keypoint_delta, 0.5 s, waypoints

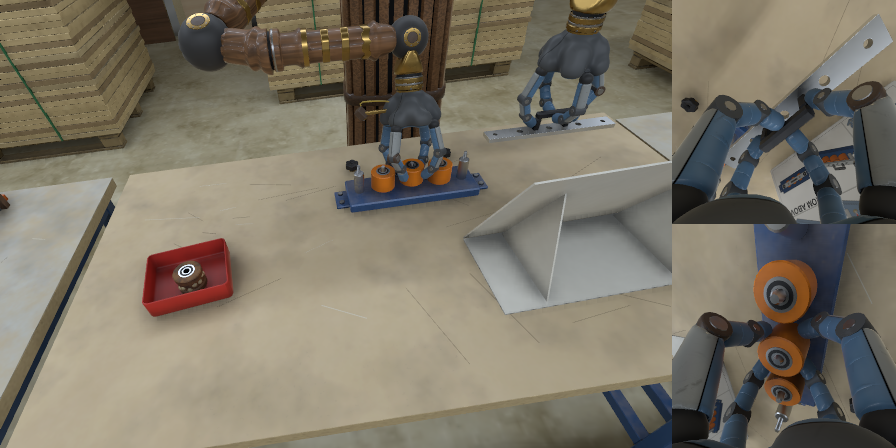R 136 547 738, 4 94 -33, 62 23 75, 50, tips 0 -33 178, 36 1 178, 0 36 178, -35 1 177. L 445 452 775, 0 100 0, 99 0 12, 73, tips 0 47 179, 14 1 166, 0 -46 179, -15 1 166. Base. Camera 612, -5 69 72, 100 8 0

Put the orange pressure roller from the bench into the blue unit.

R500505500498499495504501503t500497500i503500500m500503500r497500500 L500499500485500499514500502t499472489i493501495m500537483r508501494 B500500500
